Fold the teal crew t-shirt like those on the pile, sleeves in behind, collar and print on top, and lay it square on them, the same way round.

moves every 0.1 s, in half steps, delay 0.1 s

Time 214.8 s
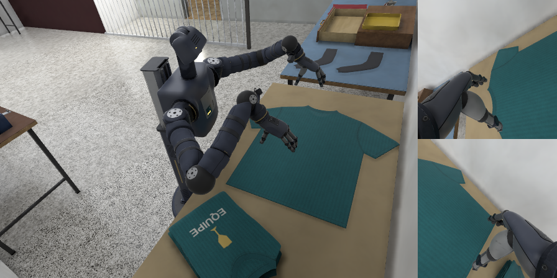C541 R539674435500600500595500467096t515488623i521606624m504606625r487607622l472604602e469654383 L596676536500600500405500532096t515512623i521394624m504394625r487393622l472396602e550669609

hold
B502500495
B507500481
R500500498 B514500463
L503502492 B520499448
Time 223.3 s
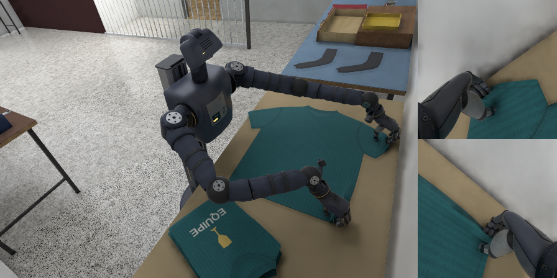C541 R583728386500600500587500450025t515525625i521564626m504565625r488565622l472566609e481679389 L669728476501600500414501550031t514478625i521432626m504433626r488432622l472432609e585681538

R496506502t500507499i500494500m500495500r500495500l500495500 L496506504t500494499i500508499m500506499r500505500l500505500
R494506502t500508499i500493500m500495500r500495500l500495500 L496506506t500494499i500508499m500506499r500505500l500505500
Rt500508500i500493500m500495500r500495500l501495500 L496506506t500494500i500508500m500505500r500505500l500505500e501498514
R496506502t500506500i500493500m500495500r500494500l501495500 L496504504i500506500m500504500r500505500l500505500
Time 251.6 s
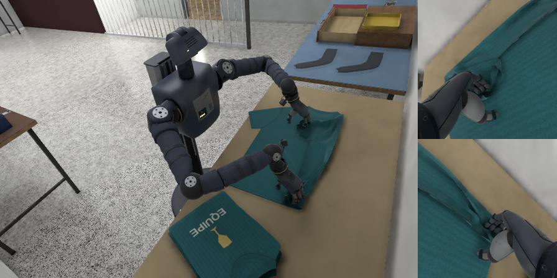C541 R546726416482598510585521451056t515511624i521582625m504582625r488583621l472585609e457678397 L580725521482598511416479550056t515488624i521418625m504417626r487417622l472416609e554678608

R496496504500500500500 B485500501
R500500500
hold
hold
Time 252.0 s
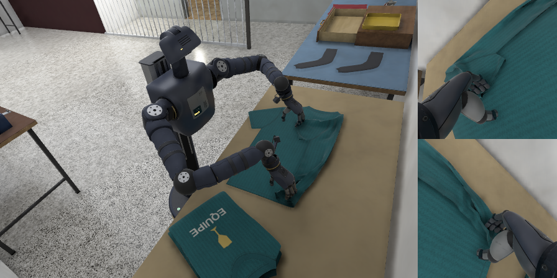C541 R541725420482598510585520451056t515511624i521582626m504582625r488583621l472585609e452678401 L575725525482598510415480549056t515488624i521418625m504417626r487417622l472416609e549678612

hold
hold
hold
hold
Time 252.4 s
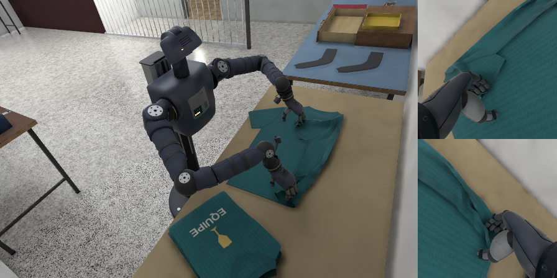C541 R541725420482598510585520451056t515511624i521582626m504582625r488583621l472585609e452678400 L575725524482598510416479549056t515488624i521418625m504417626r487417622l472416609e549678611

hold
hold
R500498498
R504500496 L500498500
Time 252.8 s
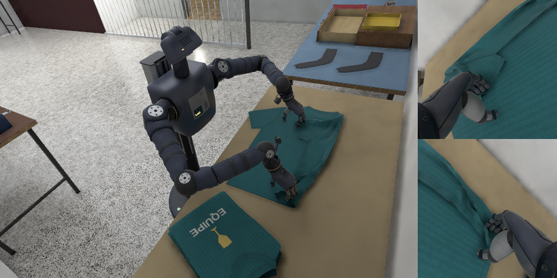C541 R541725420482598510585521451056t515511624i521582626m504582625r488583621l472585609e452678400 L575725524482598510416479550056t515488624i521418625m504417626r487417622l472416609e549678611

R508500495 L500496500
R511500491 L498494502
R515500489 L496492504500500498500
R517500487 L496490504498500498500
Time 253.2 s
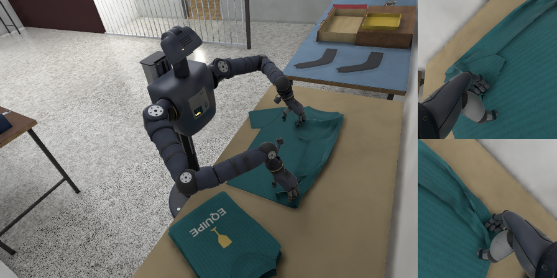C541 R543725418482598510585521451056t515511624i521582626m504582625r488583621l472585609e453678401 L575724524482598510416479550056t515488624i521418625m504417626r487417622l472416609e549678611

R519500485 L498490502498500498500
R519500485 L498490502
R519502485 L496490502500498498500
R519502483 L496490504
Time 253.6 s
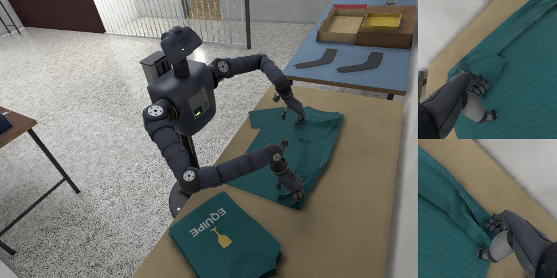C541 R547725415482598510585521451056t515511624i521582626m504582625r488583621l472585609e456678402 L574722525484598510415481550056t515488624i521418625m504417626r487417622l472416609e549676613

R521500486 L496492504498500498500
R521500486 L496492504
R519500485 L498492506498500498500
R519500483 L498490504
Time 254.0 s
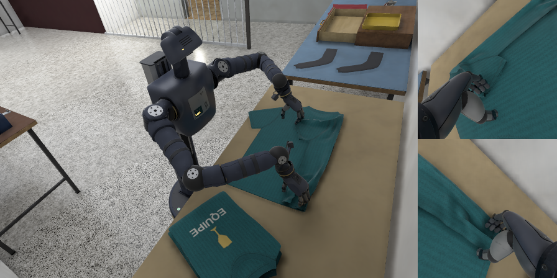C541 R551725412482598510585521451056t515511624i521582626m504582625r488583621l472585609e459678404 L574720526485598509415483549056t515488624i521418625m504417626r487417622l472416609e548675614

R519500483 L496492504498500498500
R521500486 L496492504
R521500486 L498492506498500498500
R519500483m500501500 L498490506498500496500
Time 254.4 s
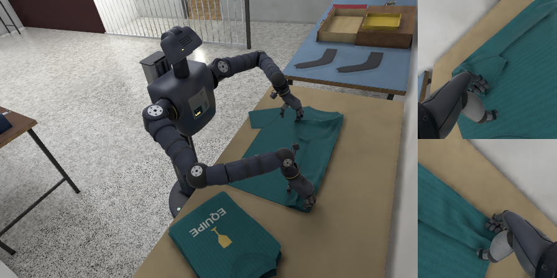C541 R556725408482598510585521451056t515511624i521582626m504582625r488583621l472585609e463677406 L573718527487599507414485549056t515488624i521418625m504417626r487417622l472416609e547673615

R519500485 L496492506
R519500487 L496492506
R517500489 L498494504500500498500
R513500491i500501500 L500496502498500498500
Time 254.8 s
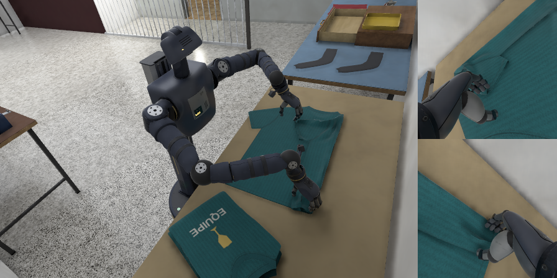C541 R560725405482598510585521451056t515511624i521582625m504582625r488583621l472585609e467676409 L572717528488599507414487549056t515488624i521418625m504417626r487417622l472416609e546671617

R509500493 L498498502
R506500494 L498498502
hold
hold
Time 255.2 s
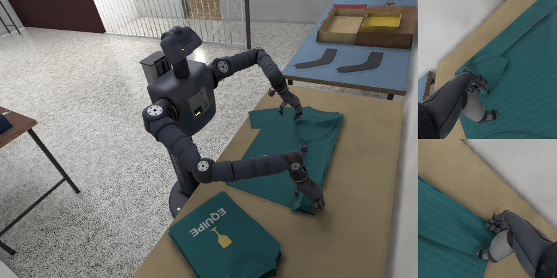C541 R562725404482598510585521451056t515511624i521582625m504582625r488583621l472585609e469675410 L572716528489599506414488550056t515488624i521418625m504417626r487417622l472416609e546669618

hold
Ri500501500
R500498500 L500496500
R500490500e500482498 L500486500e500486500
R500476500i500501500e500468498 L500474500e500472500
R498460500e498460498 L498462500e500462500
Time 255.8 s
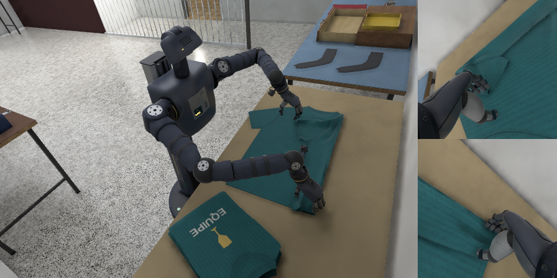C541 R562724404482598510585521451056t515511624i521582625m504582625r488583621l472585609e469674410 L572715528489599506414488550056t515488624i521418625m504417626r487417622l472416609e546668618

R498452500i500499500e500458500 L498452500e500458500
R500446500i500499500e500454500 L500446500e500454500
R500452500e500454500 L500452500e500456500
R500454500e500454500 L500456500e500456500
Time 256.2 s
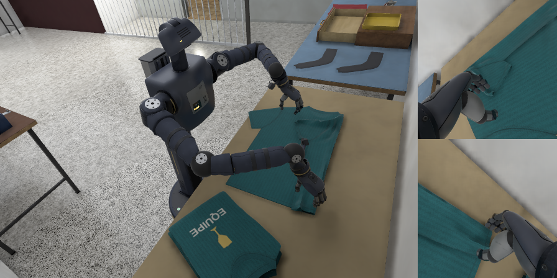C541 R562714404482598510585521451056t515511624i521582625m504583625r488583621l472585609e469665410 L572705528489599506414488550056t515488624i521418625m504417626r487417622l472416609e546659618

R500454500e500454500 L500454500e500456500
R500454500e500456500 L500454500e500454500
R500458500e500458500 L498458500e500456500
R500460500e500460500 L500460500e500458500
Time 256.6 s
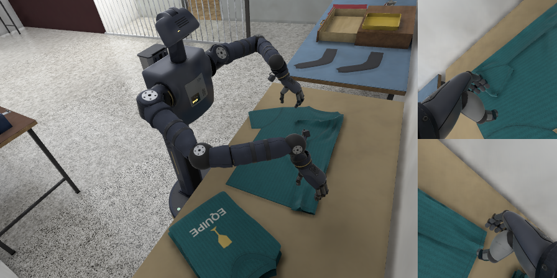C541 R562704404482598510585521451056t515511624i521582625m504583625r488583621l472585609e469655410 L572695528489599506414488550056t515488624i521418625m504417626r487417622l472416609e546650618

R500462500e500460500 L500462500e500460500
R500462500e500460500 L500462500e500460500
R500460500e500460500 L498460500e500460500
R498460500e500460500 L500460500e500462500
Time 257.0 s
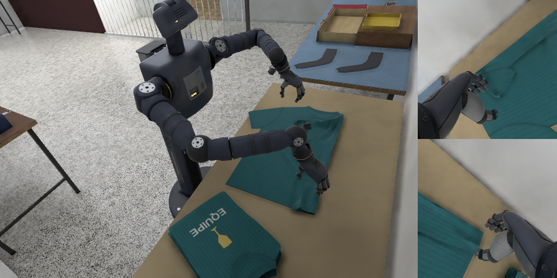C541 R562696404482598510585521451056t515511624i521582625m504583625r488583621l472585609e469646410 L572686528489599506414488550056t515488624i521418625m504417626r487417622l472416609e546641618

R498464500e500462500 L500464500e498460500
R500474500e500466502 L500474500e498462502
R500486500 L500486500
hold
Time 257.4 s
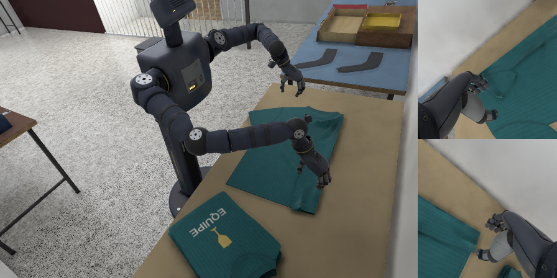C541 R562688404482598510585521451056t515511624i521582625m504583625r488583621l472585609e469638410 L572679528489599506414488550056t515488624i521418625m504417626r487417622l472416609e546632618

hold
hold
hold
R492500505t500502500i500498500m500498500r500498500l500498500 L496504502500502498500t500497500i500502500m500502500r500502500
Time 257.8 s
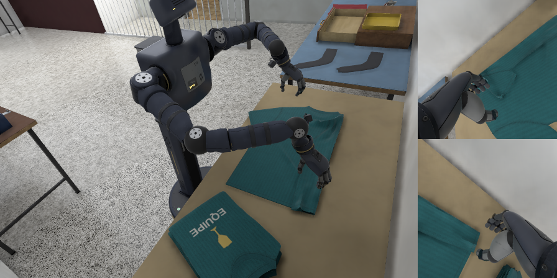C541 R562688404482598510585521451056t515511624i521582625m504583625r488583621l472585609e469637410 L572679528489599506414488550056t515488624i521418625m504417626r487417622l472416609e546632618

R481502511498500498500t500505500i500495500m500495500r500495500l500495500 L494514506t500493500i500505500m500505500r500505500l500504500
R469504516i500495500l500495500 L491524509500504500500m500505500
R458506521498500496500t500505500i500495500m500495500r500495500l500495500 L489530511498506500500t500495500i500505500m500505500r500505500
R448510528498500496500t500504500i500495500m500495500r500495500l500496500 L485540517498508498500t500497500i500502500m500502500r500504500l500504500
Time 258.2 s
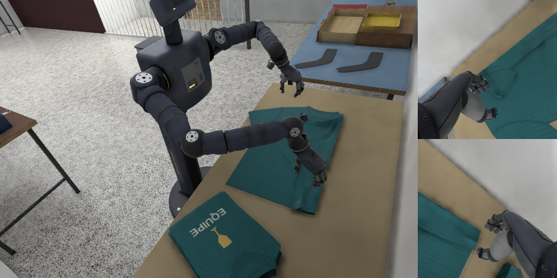C541 R559688406483598509585519451049t515515624i521578625m504579625r488579621l472580609e465639407 L571682529490599506415488551047t515483624i521422625m504421626r487421622l472419610e545631620

R437514535498500496500t500504500l500497500 L478548520498508498500t501483497i500509499m500505499
R431516537496500494500t500503500m500499500 L476550522498508498500t500495499i500504499m500502499
R427520539496500494500t501516497i500492498m500496499e436512473 L474550524498508498500t501484496i500510498m500507498
R427522539498500496500t500503500i500498500m500499500 L470550526498508498500t499509501i500497500m500500501
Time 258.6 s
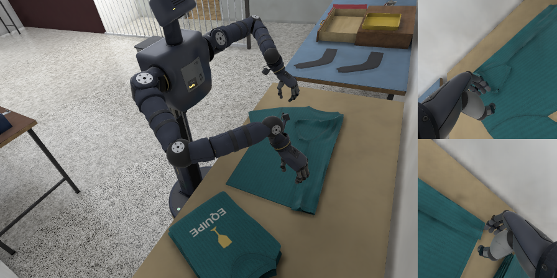C541 R546691413488599507586514450040t515519624i521573625m504574625r488574621l472576609e452643401 L567692533491599506418490556029t516472623i521429625m504426625r487425622l472423610e541626624

R427522537498500496500t499498500i500502500 L468546528498508498500i500496501m500499501
R429526539498500496500 L466542529498508498500
R429526537498500496500 L464540531498508496500t500505501
R429526537496500496500 L459538533498508496500
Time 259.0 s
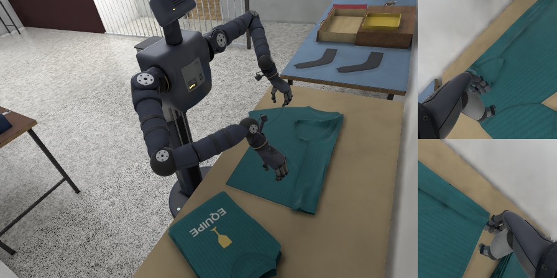C541 R532696420491600505586510450035t515523624i521572625m504573625r488574621l472576609e439646397 L562701538493600505421492561036t515478624i521427625m504427625r487425622l472423610e538620627

R429528537496500496500 L457536533498508498500
R429532537498500494500 L455534535498506498500
R429534535498500494500e446512500 L453534535498504498500
R429536535496500496500 L453534535498504498500
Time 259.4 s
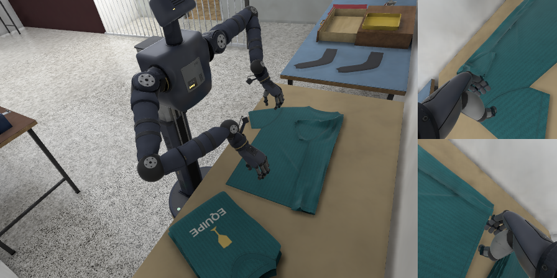C541 R515703429496600502586504449038t515521624i521574625m504573625r488574621l472576609e427651397 L552710547496600504425495566040t515481624i521426625m504426625r487425622l472423610e537614628

R431540535496500496500 L455532535498502498500
R439544532 L455530533496502498500
R448544524498500498500 L456526529496500496500
R461544517 L462522525
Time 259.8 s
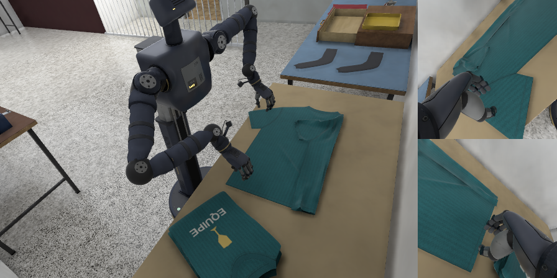C541 R501711436500600500586500449038t515520624i521574625m504573625r488574621l472576609e416654398 L542717554498600502426498567040t515481624i521426625m504426625r487425622l472423610e536613628

R473542512 L468518520498500498500
R486534505 L479514514
R492524503 L487508511
R496512502 L494504506
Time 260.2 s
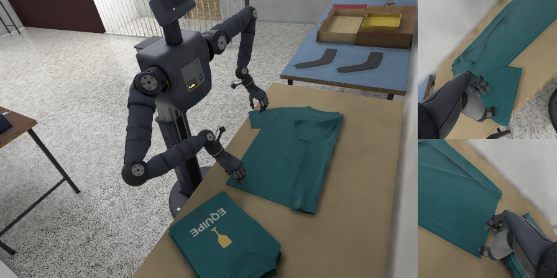C541 R494720439500600499586499449038t515520624i521574625m504573625r488574621l472576609e411658400 L535721558500600500426500567040t515481624i521426625m504426625r487425622l472423610e536615628

hold
hold
hold
R498502500 L500504500
R496506500 L500508500
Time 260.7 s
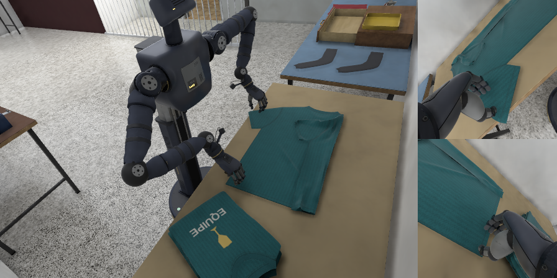C541 R494721439500600500586500449038t515520624i521574625m504573625r488574621l472576609e411659400 L534721559500600500426500567040t515481624i521426625m504426625r487425622l472423610e536615628

R496512498e498496498 L498512502
R496516498 L498516502
R498518498 L498518500
R498520502 L500518500
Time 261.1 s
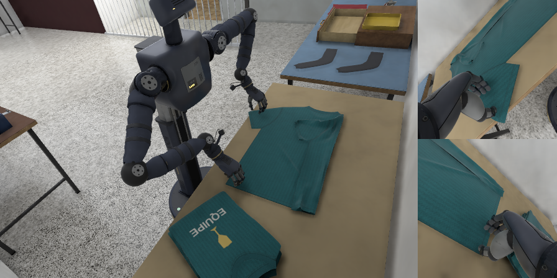C541 R493724439500600499586499449038t515520624i521574625m504573625r488574621l472576609e410658400 L534724559500600500426500567040t515481624i521426625m504426625r487425622l472423610e536618628

R498518500 L500516500
R498518500 L500516500
R500514500 L500514500
R500508500 L500510500
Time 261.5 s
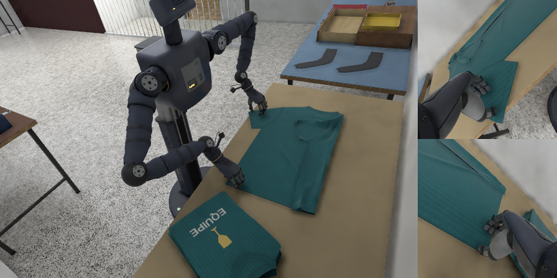C541 R493728439500600499586500449038t515520624i521574625m504573625r488574621l472576609e410660401 L534728559500600500426500567040t515481624i521426625m504426625r487425622l472423610e536622628

R500504500
R500504500 Lm500499500
L500504500500500500500
Rm500501501
Ri500500501
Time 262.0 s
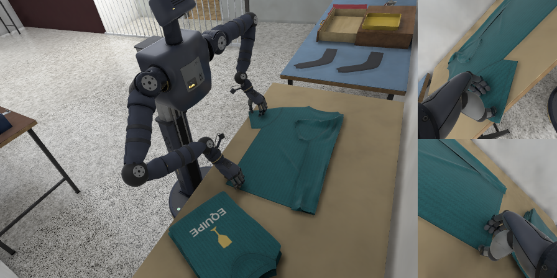C541 R493728439501600499586499449038t515520624i521573625m504573625r488574621l472576609e410660402 L534728559501600500426501567040t515481624i521426625m504426625r487425622l472423610e536623628

Rt500504501i500497501m500497501r500496500l500496500 Lt500495500i500504500m500503500r500505500l500503500
R502504498t500504500i500496500m500495500r500495500l500495500 L502504498m500504500l500504500
R504504498t500505500i500494500m500495500l500495500 L504504498t500495500i500505500r500505500
R504506498t500506500i500493500m500495500r500495500l500495500 L504504496t500495500i500505500m500504500r500506500l500504500
R504504496m500495500r500495500l500495500 L504504496t500495500i500505500m500504500r500506500l500504500
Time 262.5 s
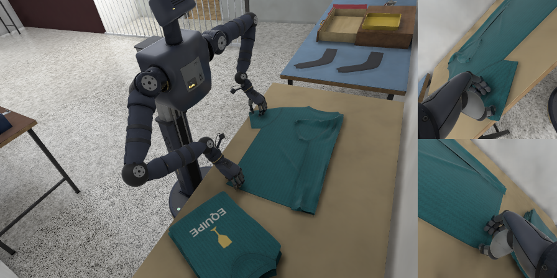C541 R493728438501600499586499449031t515523624i521570626m504569625r488570621l472572609e410660402 L534728559501600500426501567033t515478624i521429625m504429625r488430622l472426610e536623628

Rt500505500i500494500m500495500r500495500l500495500 L504504496i500505500m500504500r500506500l500504500
R504506498t500505500i500493500m500495500r500495500l501495500 L504504496t501495500i500505500m500504501r500506500l500505500
R504506496t500505500i500493500m500495500r500495500l501495500 L504504496t501495500i500505500m500504501r500506500l500505500
R502506496t500505500i500493499m500495500r500495500l500495500 L504504496t500495500i500505500m500504500r500506500l500506500
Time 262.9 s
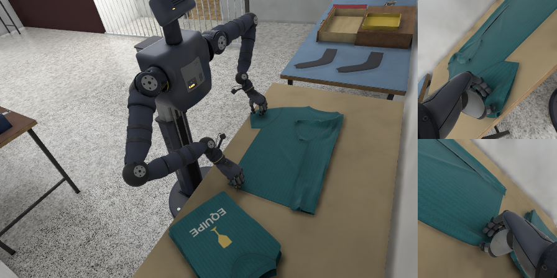C541 R495728438501600499586499449019t515529625i521563626m504563625r488564621l472566609e411660402 L535728558501600500426501567024t515473625i521434625m504434625r487437622l472431610e536623628

R502506498t500506500i500492499m500495500r500495500l500495500 L504504496t500495500i500505500m500505500r500506500l500506500
R502506498t500506499i500493499m500495500r500495500l500495500 L504504496t500495500i500506500m500505500r500506500l500506500
R502506496t500506500i500494500m500495500r500495500l500495500 L504504496t500494500i500506500m500505500r500506500l500506500
R504504496t500506500i500494500m500495500r500495500l500495500 L504504496t500494500i500506500m500505500r500506500l500506500
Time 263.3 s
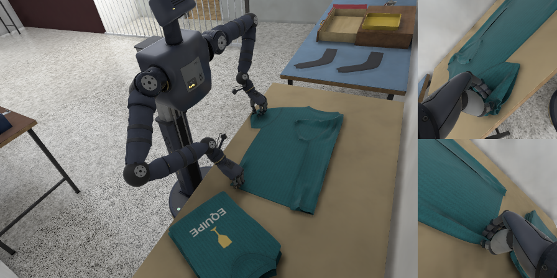C541 R495728437501600499586499449006t515535625i521555626m504556625r488557622l472559609e411660401 L536728557501600500426501567013t515468625i521440626m504440625r487445622l472439610e537624628

R504504496i500494499m500495500r500495500l500495500 L504504496t501494500i500506500m500505500r500506500l500506500
Rt500503499i500494498m500495500r500495500l500495500 L504504496t501493499i500507499m500505500r500505499l501506500
R502506496m500494499r500495500l500495500 Lt501492499i500507499m500505500l501506499
Rt501511497m500498499r500496500l500496500 Lt501492500i500507499m500506500l500505499
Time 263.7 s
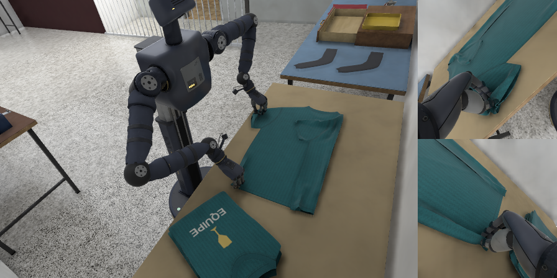C541 R496728437501600499586499449002t515535626i521551626m504552626r488551622l472553609e412660401 L537728556501600500426501567003t514464625i521446626m504445626r487452622l472446610e537624628

Rt502520494i499493497m500497498 Lt501496499m500506500
Rt503528491i499489496m501496497 L502506500t501494498i500503499m500502499
Rt503528489i499487495m501494497 Lt502484495i499507498m500503498
Lt503475492i499510496m501505497
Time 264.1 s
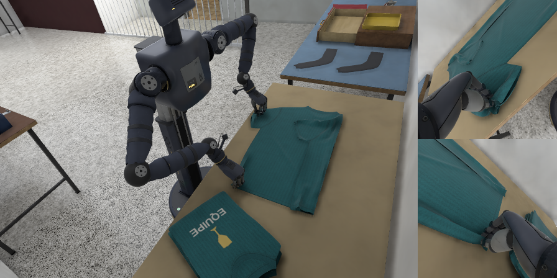C541 R496728437500600500586499449000t515536626i521551626m504551626r488548622l472549609e412660401 L537728556501600500426501567000t514464626i521451625m504450626r487453621l472451609e537624628

Rt502528489i498486494 Lt504470489i498513494m501506497
R500506500
Rt502528489m500493496
hold
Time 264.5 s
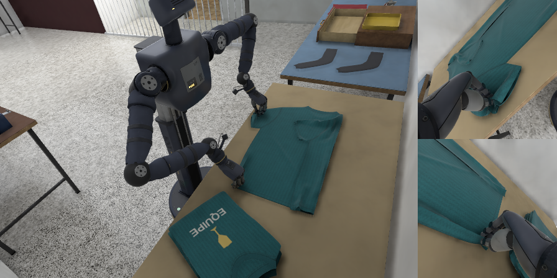C541 R496728437501600499586499449000t515537626i523551626m504552626r488547622l472549609e412660401 L537728556501600500426500567000t513461626i520449626m504449626r487453621l472451609e537624628

hold
L502502500
R500504500 L504500498502500502500
R500500500502500502500 L504494498504500504500
R500498498 L504488498504502504500
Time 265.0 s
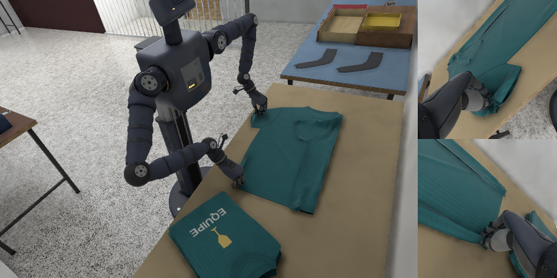C541 R496728437500600500586500449000t515537626i523551626m504552626r488547622l472549609e412660401 L537728556500600501426499567000t512460625i519449626m504449626r487453621l472451609e537624628

R500494498 L504484498504502504500
R502490498502500502500 L504478496506500504500
R502488498502500504500 L506474494508500507500
R502486498502500504500 L511470493507502509500
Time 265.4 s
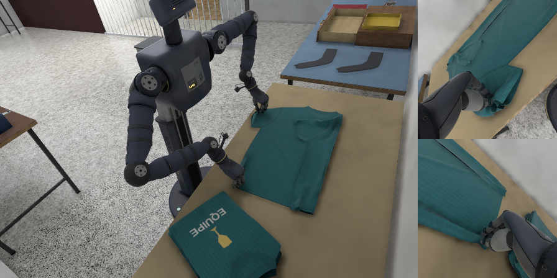C541 R497727436498600501586502449000t515537626i523551626m504552626r488547622l472549609e412660401 L538724556496600505426494567000t512460625i519449626m504449626r487453621l472451609e537620628

R502486498504500504500 L515466491507502509500
R504484498504500506500 L517462489509502511500
R506482496503500508500 L521456488511502511500
R508482495505500508500e519482489 L527452484511502511500
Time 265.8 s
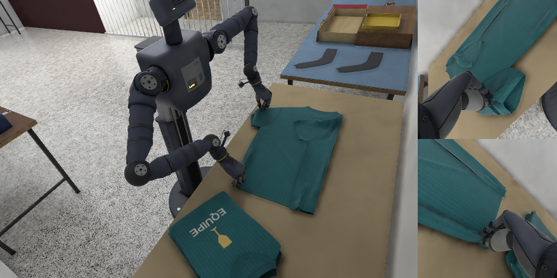C541 R497723436494600503586506449000t515537626i523551626m504552625r488547622l472549609e414658400 L541716554489599511428484568000t512460625i519449626m504449626r487453621l472451609e536615628

R513484493505500510500 L532452480511502511500m500508496
R515484491507500511500 L536450475509502511500
R515486489507500511500 L542450469507502509500
R515486487507500513500 L545450467507500509500
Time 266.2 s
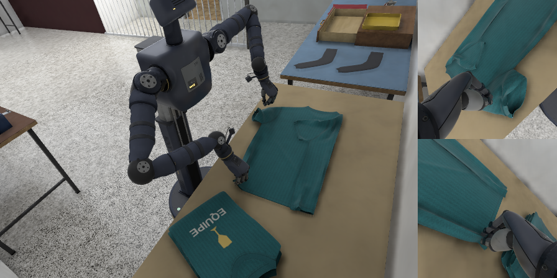C541 R500720435487599508585515450000t515537626i523551626m504552625r488547622l472549609e418655398 L547707551481596519431473567000t513458625i519451625m504452625r487453621l472451609e536613628

R517486487507500515500 L540464473509498509500t505476490
R519486489507500515500 L544470477507496509500
R523486490509500515500 L546474475505496508500t503494498i502502499m500499500r500496500l500498500
R523486486509500515500 L546476473506494506500l501496500
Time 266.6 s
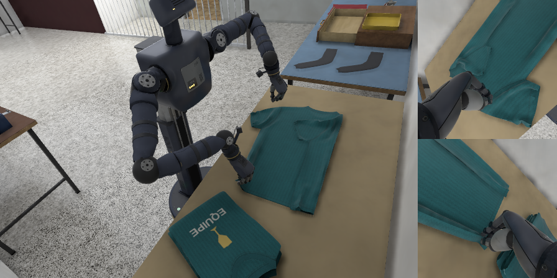C541 R503717433477596513583527451000t516537626i523551626m504552625r488547622l472549609e423652397 L557699545475594524432465564000t512458625i519451625m504451625r487453621l472451609e539620626

R523490484509500515500 L548480472508494507500t503492497i501503499m501500500
R523492484509500515500 L548484472508494507500t503487496i500506498m501503499
R521496486509500517500m501493497 L548492472506492506500t502492497i500504498m500502499
R521500488509500515500 L548500474506492504500t502497499i500502499m500501500e527544456
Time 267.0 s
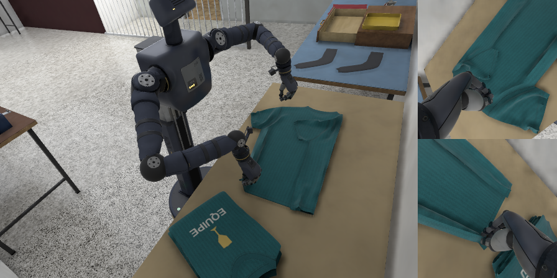C541 R508714430466592520579539453000t516537626i523551626m504552625r488547622l472549609e430651397 L567695539468591527431458559000t514457625i521449626m504450625r487449621l473447609e544634620

R521502488509500515500 L546506473504492504500t501498499
R521502486509500515500 L546508471504492504500t501496499
R521502486509500515500 L544512471504492504500
R519504487509500515500 L544514473504492504500t501495498
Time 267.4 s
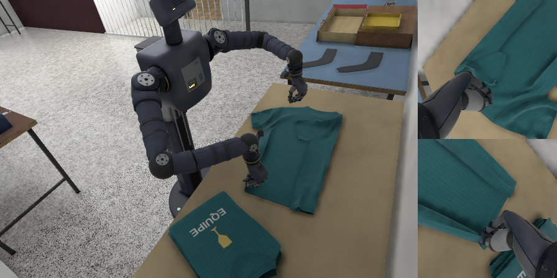C541 R512715427456586526574551456000t516537626i523551626m504551625r488547622l472549609e438650399 L577696533463589528429454553000t514458625i521449625m504450625r487449621l473447609e549643610

R519504489507500515500 L542516475504492504500t501496498
R517504489507500513500 L540516477504492504500
R517506489507500513500 L538520479504494504500t501495498m500501499
R513508491505500510500 L536522479504494504500
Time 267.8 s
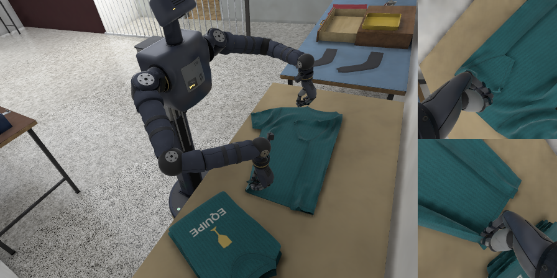C541 R515715425447579531568561460000t516537626i523551626m504551625r488547622l472549609e445650401 L585699528458586528428449548000t514458624i521449625m504450625r487449621l473447609e553649600

R513510493505498508500 L532526480504494502500
R511510493505500508500 L527526484502496502500
R508508495504500506500 L521524486502496502500
R506508494502500506500 L519522487502496502500
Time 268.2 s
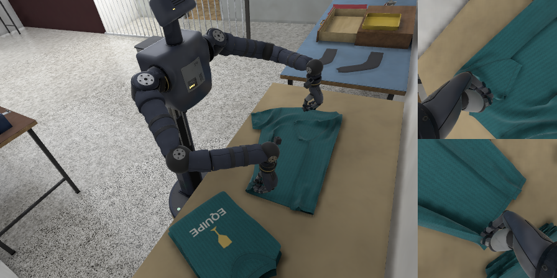C541 R518717423442574534564568463000t516537626i523551626m504551625r488547622l472549609e451651404 L592705524454584528428446544000t514458624i521449625m504450625r487449621l473447609e556653591

R504506496502500504500 L515520491
R504506496502500502500 L513516493500498500500
R504504496502500502500 L508512495
R502504498 L504508496
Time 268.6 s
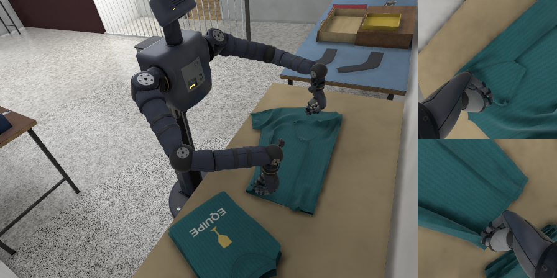C541 R519719423440571535562570464000t516537626i523551626m504551625r488547622l472549609e454652405 L595709522452583528428445542000t514458624i521449625m504450625r487449621l473447609e557655586

Re504494498
hold
hold
hold
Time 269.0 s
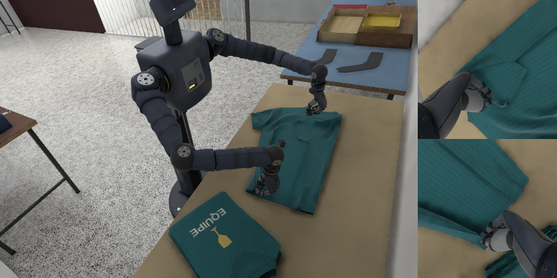C541 R519719423439571535561570464000t516537626i523551626m504551625r488547622l472549609e455651405 L595710522453584528428445542000t514458624i521449625m504450625r487449621l473447609e557655585

L500500500
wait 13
L494498504t501496499i500501500r500499501l499499501
L485496507498502498500t501506501i501492502m500491502r499491502l498491502
L475494512496504496500t500522501i502479502m500477502r499478502l498481502
L465494517496504494500t500531500i501469500m500474501r500474500l500472500
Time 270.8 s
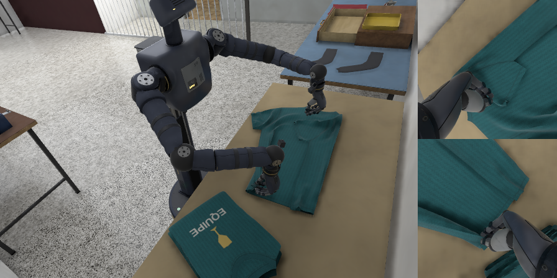C541 R519719422439571536561570464000t516537626i523551626m504551625r488547622l472549609e455651405 L594709522453584528428446543000t514459624i522447626m504448625r487447622l472445610e556655587

L454494525495506490500t500527500i499476499m500476499r501476498
L446494528493506487500t500515499i499486498r501486498l501486498
L441494532491508487500l501494499
L439496532491508487500
